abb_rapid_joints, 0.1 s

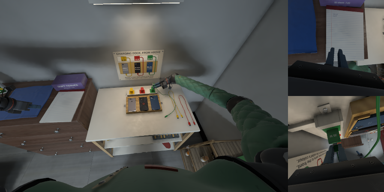R joints 48 41 -66 74 -51 57 90, 840 -179 891, 1 89 -46, -100 2 0, 15. L joints 40 101 -65 120 -100 36 10, 567 620 1067, 46 -13 -88, -26 -96 1, 13. Torso joints 857. Base. Head -6 50. Camera 137 -4 1611, 63 -7 -77, -10 -99 0
T_ROB_R: MoveAbsJ [47.8,41.4,-66.3,73.9,-51.4,56.6,90.1], vmax, fine, tool0;
T_ROB_R: g_MoveTo 14.8;
T_ROB_L: MoveAbsJ [40.0,101.4,-65.1,120.3,-100.0,36.1,10.2], vmax, fine, tool0;
T_ROB_L: g_MoveTo 12.6;
Set_torso [856.7];
Set_base [0.0,0.0,0.0];
Set_head [-6.0,50.0];

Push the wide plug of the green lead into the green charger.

T_ROB_R: MoveAbsJ [47.8,41.3,-66.5,73.8,-51.6,56.5,90.2], vmax, fine, tool0;
T_ROB_R: g_MoveTo 5.8;
T_ROB_L: MoveAbsJ [40.0,101.3,-65.0,120.2,-100.0,36.2,10.2], vmax, fine, tool0;
